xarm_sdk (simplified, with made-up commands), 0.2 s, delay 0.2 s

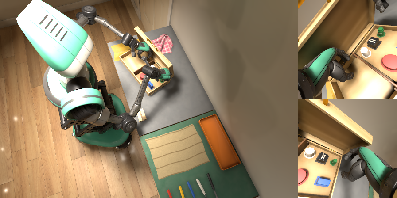R 521 -84 132, 0 2 -100, 99 11 0, 43, tips 14 18 124, 25 74 125, 7 77 125, -10 40 66, -21 39 60. L 482 139 91, 0 -1 -100, -99 10 0, 45, tips 15 -17 124, 24 -76 126, 6 -78 125, -10 -41 66, -22 -39 59. Base. Camera 231 -609 1230, 13 35 -93, 94 -35 0
right.set_servo_cartesian([521.5, -84.3, 131.8, -179.9, -1.2, 96.1])
right.set_gripper_position(378)
right.move_thumb(14.5, 17.5, 124.1)
right.move_index(25.4, 73.7, 124.7)
right.move_middle(6.5, 76.7, 124.9)
right.move_ring(-9.8, 40.0, 65.8)
right.move_little(-21.5, 38.9, 59.6)
left.set_servo_cartesian([482.0, 139.2, 90.7, -179.8, -0.3, -95.9])
left.set_gripper_position(397)
left.move_thumb(15.1, -17.3, 124.5)
left.move_index(24.0, -76.1, 125.6)
left.move_middle(6.2, -78.1, 125.4)
left.move_ring(-10.0, -40.6, 65.6)
left.move_little(-21.7, -38.9, 59.4)
base.move(0.0, 0.0, 0.0)

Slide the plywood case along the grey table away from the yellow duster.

right.set_servo_cartesian([520.9, -84.9, 131.9, -180.0, -0.1, 97.0])
right.set_gripper_position(386)
right.move_thumb(14.6, 17.6, 124.1)
right.move_index(23.9, 75.9, 124.9)
right.move_middle(6.5, 76.8, 124.8)
right.move_ring(-9.8, 39.9, 65.8)
right.move_little(-21.3, 38.9, 58.9)
left.set_servo_cartesian([481.3, 139.6, 90.8, -179.9, -0.4, -95.9])
left.set_gripper_position(392)
left.move_thumb(14.6, -16.7, 124.9)
left.move_middle(6.1, -76.5, 125.4)
left.move_little(-21.2, -39.4, 59.1)
base.move(-29.6, 83.7, -0.1)
